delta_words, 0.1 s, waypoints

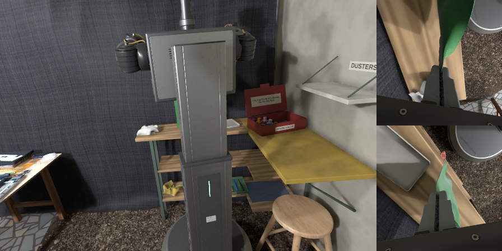R 82 293 1262, 0 100 0, -41 0 -91, 3. L -118 292 1330, 0 100 0, -40 0 -92, 2. Base. Camera 548, -3 36 93, 100 8 0

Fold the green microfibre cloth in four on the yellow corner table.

R right 22 up 17 away 22 ccw 11 close 2 L right 12 up 17 near 14 ccw 11 close 1 B499500500
